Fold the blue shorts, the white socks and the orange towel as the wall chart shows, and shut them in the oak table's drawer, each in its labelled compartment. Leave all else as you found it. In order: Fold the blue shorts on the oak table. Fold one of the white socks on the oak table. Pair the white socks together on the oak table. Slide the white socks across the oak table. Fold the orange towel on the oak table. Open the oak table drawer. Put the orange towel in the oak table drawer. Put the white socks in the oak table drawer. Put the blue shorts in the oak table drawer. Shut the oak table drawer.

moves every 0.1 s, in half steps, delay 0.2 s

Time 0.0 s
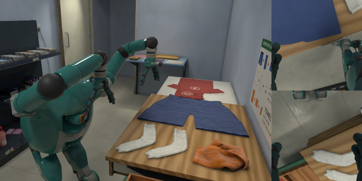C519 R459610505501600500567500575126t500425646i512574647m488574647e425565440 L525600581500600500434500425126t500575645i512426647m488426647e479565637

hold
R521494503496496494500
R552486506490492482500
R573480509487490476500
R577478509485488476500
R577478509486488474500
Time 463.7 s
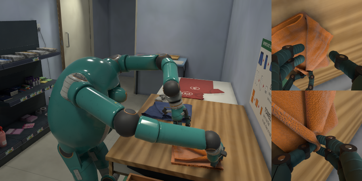C519 R592647453542571557542429557000t500491645i512506647m488504647e495589419 L561632480535593507555473579044t500531646i512470647m488470647e541563550

L525512527483476508500
L524514529483476508500
L526514529484476506500
L527514528486478507500
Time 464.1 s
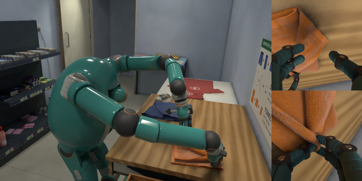C519 R592647453542571557542429557000t500491645i512506647m488504647e495589419 L566635486530596501541486590044t500531646i512470647m488470647e545566559

L527514528485478509500
L526514529483476508500
L524514529484478506500
L514508517491486505500
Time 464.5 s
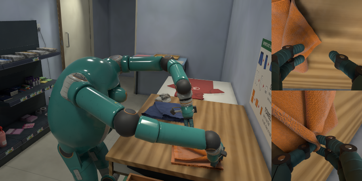C519 R592647453542571557542429557000t500491645i512506647m488504647e495589419 L572638491525597495525499597044t500531646i512470647m488470647e549569569

hold
L499500497500500500500
hold
Lt500495500i500504500m500504500
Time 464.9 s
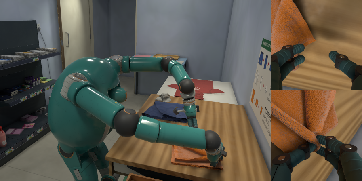C519 R592647454542571557542429557000t500491645i512506647m488504647e495589419 L575640495522597490514507599044t500531646i512470647m488470647e550571575

L502506496500506504500i500505500m500505500
L501512492500510509500t500495500i500505500m500505500
L501514492500512511500t500499500i500501500m500501500
L501514492500514511500t500493498i500505499m500505499e499508493
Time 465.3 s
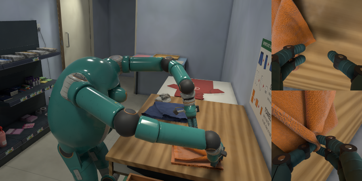C519 R592647454542571557542429557000t500491645i512506647m488504647e495589419 L575640495521597490516507598038t500528646i512473647m488473647e550572575

L501514492500514511500t500498500i500503500m500503500
L501514492500512511500t500494498i500504499m500504499
L501516492500512509500t500501500i500499500m500499500
L501516492500512509500t500502501i500500501m500499501
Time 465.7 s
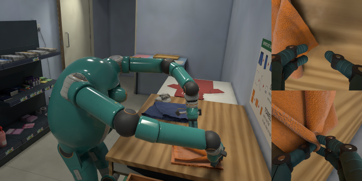C519 R592647454542571557542429557000t500491645i512506647m488504647e495589419 L575643493512599488525509596029t500523645i512477646m488477646e550574573

L500514496i500499501m500499501
L501510498501502503500
L502510501
L502512501500500500500
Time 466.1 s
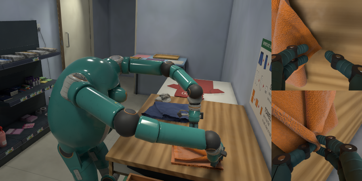C519 R592647453542571557542429557000t500491645i512506647m488504647e495589419 L575646492505599488531510594030t500523645i512477647m488477647e550578570

L500512500
L500510500
L500512500
L500512500
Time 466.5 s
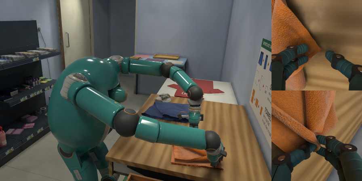C519 R592647453542571557542429557000t500491645i512506647m488504647e495589419 L575649492505599488532510594031t500524646i512477647m488477647e549579570

L500510500
L500506500
L500506500
hold
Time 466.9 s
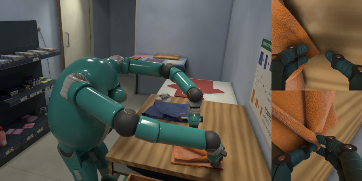C519 R592647453542571557542429557000t500491645i512506647m488504647e495589419 L575651492505599488532510594031t500524646i512477647m488477647e549581570

L500504500
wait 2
L499504497t500495500i500506500m500505500
L497504497497500501500
L498504495495500502500t500495500i500506500m500505500
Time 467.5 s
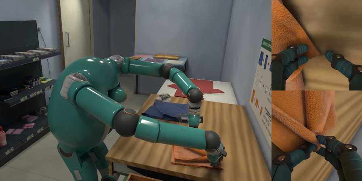C519 R592647454542571557542429557000t500491645i512506647m488504647e495589420 L575652492505599488532510594030t500524646i512477647m488477647e549581570

L498504495495500502500t500495500i500506500m500506500
L499504493495500502500t500495500i500506500m500505500
L497504492495500502500t500495500i500506500m500506500
L498504495t500495500i500506500m500506500
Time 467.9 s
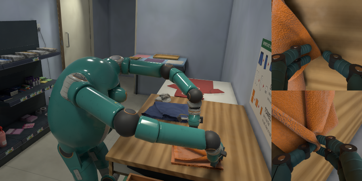C519 R592647454542571557542429557000t500491645i512506647m488504647e495589420 L575652491504599486531512594020t500519645i512483647m488482647e549581570

L498504495495500502500t500495500i500506500m500506500
L496504494t500495500i500506499m500506499
L498504495495500502500t500495500i500506499m500506499
L498504495t500495500i500506500m500505500
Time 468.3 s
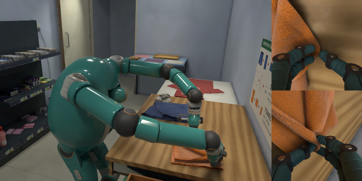C519 R592647453542571557542429557000t500491645i512506647m488504647e495589419 L574652489503598483531516594006t500512645i512490647m488489647e549582571

L499504497497500501500t500495500i500505500m500505500
L499504497t500495500i500505500m500506500
Lt500494499m500506499
Lt500494497i500505498m500506497
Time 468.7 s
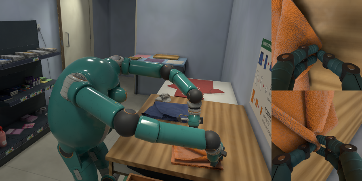C519 R592647454542571557542429557000t500491645i512506647m488504647e495589419 L574652488502598480531518593000t500508646i512495647m488493647e550583571

Lt500484492i500513494m500514493
Lt500476486i500519490m500521489
Lt500476485i500519489m500522488
Lm500517490
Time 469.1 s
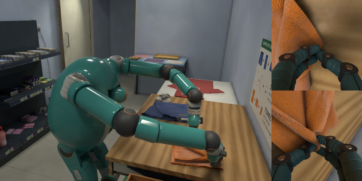C519 R592647453542571557542429557000t500491645i512506647m488504647e495589419 L574652488502598480531519593000t500504645i512499646m488496647e550583571

hold
Lt500480487
hold
L499500502
L499496502
L500492500
L499486497
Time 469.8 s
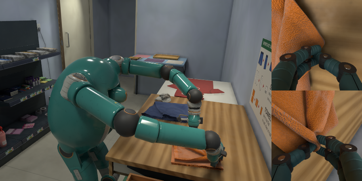C519 R592647453542571557542429557000t500491645i512506647m488504647e495589419 L574652488502598480531519593000t500501644i512500646m488501645e550583571

L499484497
L498486499
L498488499
L498488499t500505502i500496501m500495502
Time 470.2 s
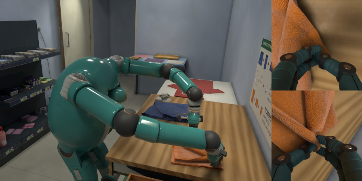C519 R592647453542571557542429557000t500491645i512506647m488504647e495589419 L574649488502598480531519593000t500500643i512501645m488501645e550582571

L498492499i500495501
Lt500503502i500497501m500497501
Lt500495498i500504498m500504498
Lt500498499i500503499m500502499
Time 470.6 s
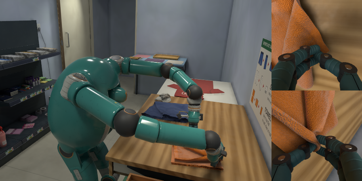C519 R592647453542571557542429557000t500491645i512506647m488504647e495589419 L573647488502598480531519593000t500502644i512497646m488498646e550580571

Lt500503500i500499500m500498500
Lt500504501i500498500m500497500
hold
Lt500502500i500499500m500499500
hold
Lm500498500
L501502503t500508502i500493501m500492502
L505502504503500499500t500517502i500484501m500483502
L506504507505500498500t500522502i500483501m500482502
L504504506505500498500i500485501m500485501
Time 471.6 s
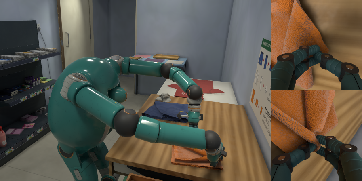C519 R592647453542571557542429557000t500491645i512506647m488504647e495589419 L573647488502598480531519593000t500503643i512497646m488497645e550581571

L502504505505500498500m500491500
L502502505t500502500i500496500m500496500e500490496
L504502506504500500500
L506502507505500498500
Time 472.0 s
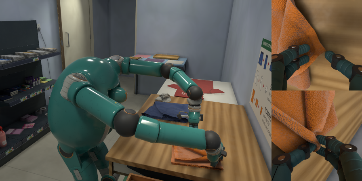C519 R592647453542571557542429557000t500491645i512506647m488504647e495589419 L574648489503599483531515594029t500524645i512478647m488478647e550580571

L504504506505500498500m500501500
L503504503
L501508503503500499500t500499501
L499512502i500501500
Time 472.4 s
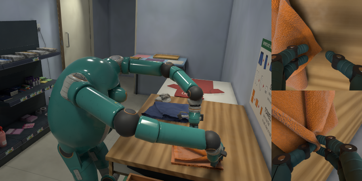C519 R592647453542571557542429557000t500491645i512506647m488504647e495589420 L575648491504599487532511594030t500525645i512477647m488477647e549579570

L500514500
L500514500t500499500
L500510500
L500506500
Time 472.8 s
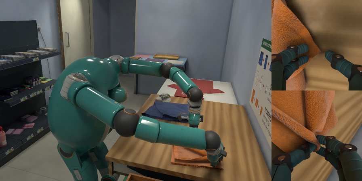C519 R592647453542571557542429557000t500491645i512506647m488504647e495589420 L575650491505599488532510594029t500524646i512477647m488478647e549580569

L500506500
L500508500
hold
hold
L500502500487500505500t500506500i500495500m500496500
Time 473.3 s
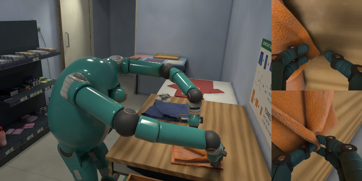C519 R592647454542571557542429557000t500491645i512506647m488504647e495589420 L575652491505599488532510594028t500523645i512478647m488478647e549581569

L499498502474500510500t500515500i500486500m500489500
L500496504466500511500t500516500i500488500
L502494505466500511500t500515500i500493499
L503496508471500511500t500512501i500498500
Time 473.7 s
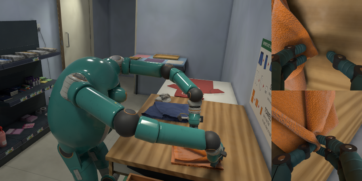C519 R592647453542571557542429557000t500491645i512506647m488504647e495589420 L575651491501597476531522592041t500529645i512470647m488471647e550582574

L501498507476500509500t500510501
L501502503482500505500
L500504500489500504500t500507501
L499506497494500504500
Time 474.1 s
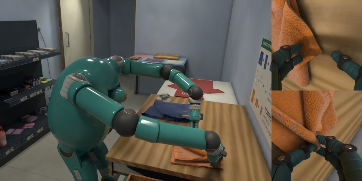C519 R592647453542571557542429557000t500491645i512506647m488504647e495589420 L575649491495591458529542586053t500536645i512466647m488467647e551587585

L500506496t500505501
L498506495500500500500t500503501
L497506492503500499500
L496508489507502499500t500501502
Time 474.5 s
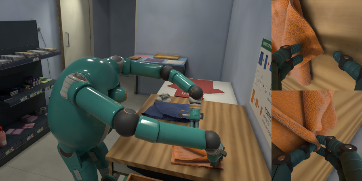C519 R592647454542571557542429557000t500491645i512506647m488504647e495589420 L575648491494589455528545585055t500539645i512466647m488467647e551588587

L497508492511502496500t500499501
L496510494511500496500t500498501
L500510496511500496500t500497501
L498510495511500496500e499488478
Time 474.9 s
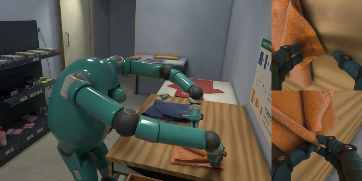C519 R592647454542571557542429557000t500491645i512506647m488504647e495589420 L575649490496592461530538588056t500539646i512466647m488467647e551587583

L499510497508500497500t500497500e499488482
L499508497504500500500e500496491
hold
hold
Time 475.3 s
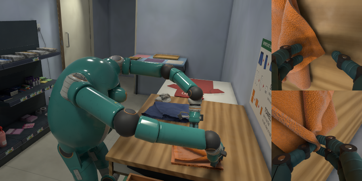C519 R592647453542571557542429557000t500491645i512506647m488504647e495589419 L575649490498595468530531590053t500536646i512466647m488467647e551584579

Lt500499500
hold
Lt500495500i500505500m500505500
L497504497497500501500t500487500i500512500m500513500
L498504495495500502500t500487500i500512500m500513500
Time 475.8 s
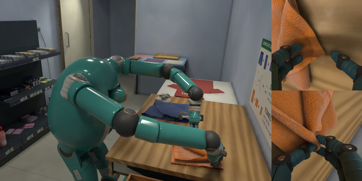C519 R592647453542571557542429557000t500491645i512506647m488504647e495589419 L575650489498595469530530590051t500535646i512466647m488467647e551584578

L500502496493500501500t500498499i500502499m500502499
L500502496492500503500t500492497i500507498m500507498
L498502495490500502500t500484494i500513496m500513496
L498502495489500504500t500476491i500519495m500520494
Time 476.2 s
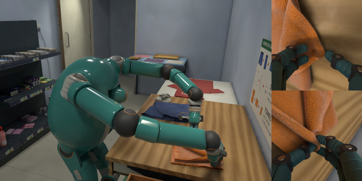C519 R592647453542571557542429557000t500491645i512506647m488504647e495589419 L574650489497594465530534589031t500524645i512476646m488477647e551585579

L500500496489500504500t500481492i500516495m500516494
L500500496487500505500t500511505i500494503m500492503
L500502496485500504500
L499502497487500505500
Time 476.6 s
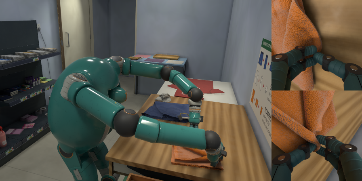C519 R592647453542571557542429557000t500491645i512506647m488504647e495589419 L574650487495591458529541586000t500503638i512493642m488494642e551587582

L498502499492500503500
hold
hold
R500500500 L500502500t500496500i500504500m500504500
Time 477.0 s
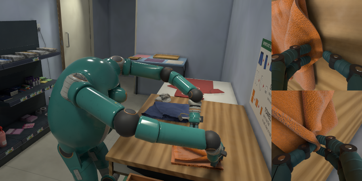C519 R592647454542571557542429557000t500491645i512506647m488504647e495589419 L574650487492587451528549583020t500519645i512482646m488482646e551590585

L499504502497500501500
L499506502493500501500t500496500i500504500m500504500
L500504500490500502500t500496500i500504500m500504500
L500504500487502505500t500496500i500504500m500504500
L500504500485500504500t500496500i500504500m500504500
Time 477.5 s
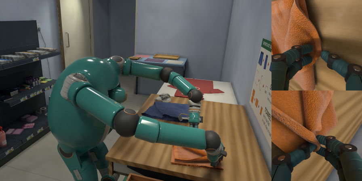C519 R592647453542571557542429557000t500491645i512506647m488504647e495589419 L574651487492586449527551582013t500515645i512485646m488485646e551591586

L500504500487500505500t500496500i500504500m500504500
L500504500489500504500t500496500i500504500m500504500
Lt500496500i500504500m500504500
L502500501503500499500t500496500i500505500m500505500
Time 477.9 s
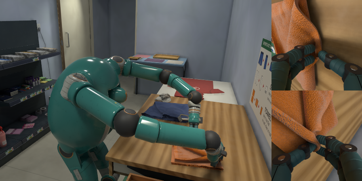C519 R592647454542571557542429557000t500491645i512506647m488504647e495589419 L573651487489580441526559576004t500511645i512490646m488490646e550596590

Lt500496500i500505500m500505500
Lt500496500i500505500m500505500
Lt500495500i500505500m500506499
Lt500499500i500501500m500503499
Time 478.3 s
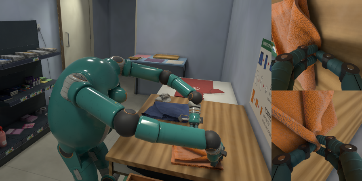C519 R592647453542571557542429557000t500491645i512506647m488504647e495589419 L574651487489580441526560576000t500507645i512495647m488494647e550596590

Lt500489494i500509496m500511495
Lt500480488i500516491m500518491
Lt500475484i500521488m500521488
Lt500477486m500518490
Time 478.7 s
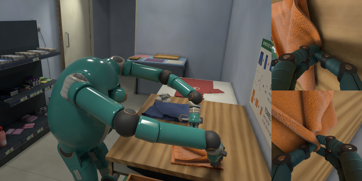C519 R592647453542571557542429557000t500491645i512506647m488504647e495589419 L574652487489580441526560576000t500505646i512497647m488497647e550596590

Lt500479487i500518490
L500498500
L499496502
L501494503
L501494503
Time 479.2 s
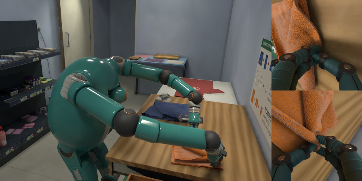C519 R592647453542571557542429557000t500491645i512506647m488504647e495589419 L574651487489580441526560576000t500500643i512499646m488500645e550596590

L500490500
L498486499
L498484499
L498484499
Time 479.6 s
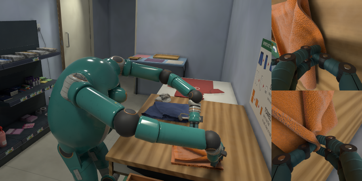C519 R592647454542571557542429557000t500491645i512506647m488504647e495589419 L574650487489580441526560576000t500500643i512499646m488500645e550595591

L498484499
L498484499t500505502i500497501m500496501
L498490499
Lt500503501
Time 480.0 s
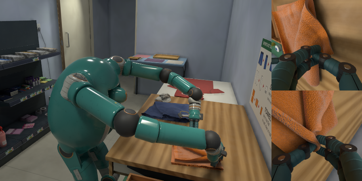C519 R592647453542571557542429557000t500491645i512506647m488504647e495589419 L573646487489580441526560576000t500501644i512499646m488500645e550594591

Lt500498499i500502499m500501499
Lt500499499i500501499m500501499
Lt500501500i500500499m500499500
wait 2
Lt500500499i500501500m500501500
Lm500501500
L502500501498504499500t500502500i500499500m500498500
L508498501497512497500t500509501i500492501m500490501
L513496501496518494500t500518502i500484501m500483501
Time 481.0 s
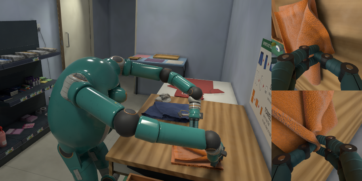C519 R592647453542571557542429557000t500491645i512506647m488504647e495589419 L573645487489580441526560576000t500504644i512497646m488497646e550593591

L513496499496520494500t500520501i500481500m500480501
L511498500496520494500i500486500m500486500
L513496501497520492500t500506500m500493500
L513496501496520494500i500497500
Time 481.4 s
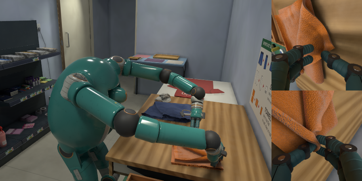C519 R592647454542571557542429557000t500491645i512506647m488504647e495589419 L575645487485579440536561571019t500519645i512484647m488483647e550594590

L513496499496518494500
L513498499496518494500
L513502501497520492500t500499500i500501500m500501500
L513506501496520494500
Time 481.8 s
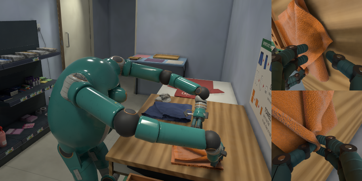C519 R592647453542571557542429557000t500491645i512506647m488504647e495589419 L578644487480578441549561563032t500525645i512476647m488476647e550595586

L513506499496520494500
L513506499496520494500
L513506501496520494500
L513506501496518494500
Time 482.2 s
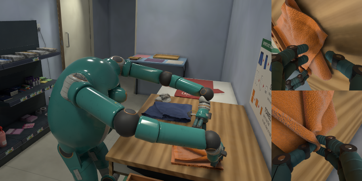C519 R592647454542571557542429557000t500491645i512506647m488504647e495589419 L580645488475577442560560553030t500524645i512477647m488477647e550596582

L513506501497518492500
L511504500498516495500
hold
hold
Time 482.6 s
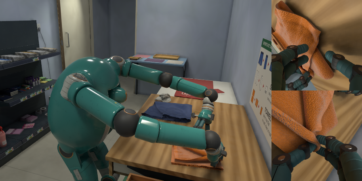C519 R592647454542571557542429557000t500491645i512506647m488504647e495589419 L583646488470577444570558542030t500524645i512477647m488477647e549596576

hold
L497502497497506497500t500508500i500492500m500492500
L493504492496512494500
L492506490496514494500
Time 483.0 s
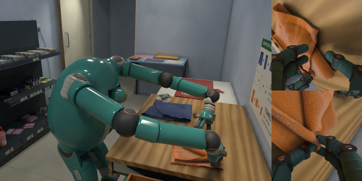C519 R592647454542571557542429557000t500491645i512506647m488504647e495589419 L583646488468577444572558539030t500524645i512477647m488477647e548596573

L492504490496512494500
L492504490496512494500
L491504491498514495500
L491502491497514497500
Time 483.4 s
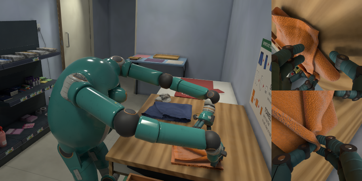C519 R592647453542571557542429557000t500491645i512506647m488504647e495589419 L582647486467577445577556531045t500532645i512470647m488470647e548597571

L490502489495512496500
L490504489496512494500
L491504491496512494500
L489504495497508497500e501496498
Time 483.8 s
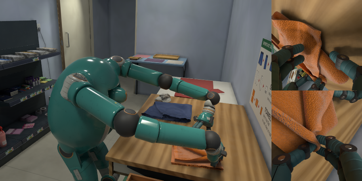C519 R592647453542571557542429557000t500491645i512506647m488504647e495589419 L579648484464576446582553521046t500532645i512469647m488469647e547597568

L487502499e504498511
L488500501e504502515
L488502503e504506515
L487500501e504504515
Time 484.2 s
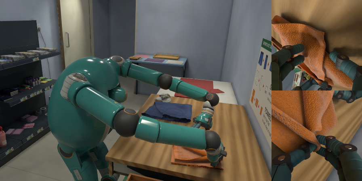C519 R592647453542571557542429557000t500491645i512506647m488504647e495589419 L577648483463576447585551515046t500532645i512469647m488469647e547596568

L487500501e505504513
L487502501e503504512
L488500501e503504512
L488500501
